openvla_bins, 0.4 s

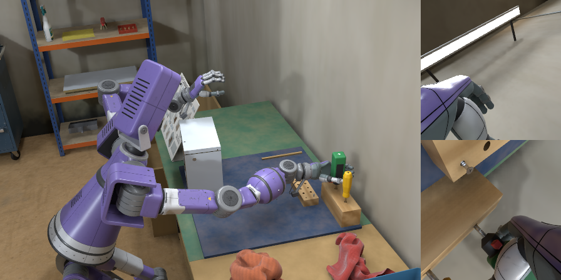R 503 140 1765, 86 17 -49, 51 -24 82, 64, tips 15 7 125, 21 87 126, 4 86 126, -12 87 121. L 46 -220 1961, 100 -2 2, 0 64 77, 54, tips 15 -12 124, 21 -81 125, 4 -81 125, -13 -82 122. Base. Camera 1999, -6 -87 -49

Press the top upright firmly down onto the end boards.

83 115 150 128 128 128 171 128 128 128 128 128 128 128 128 128 128 128 128 128 128 128 128 128 128 144 128 128 128 128 128 128 128 128 128 128 128 128 128 128 128
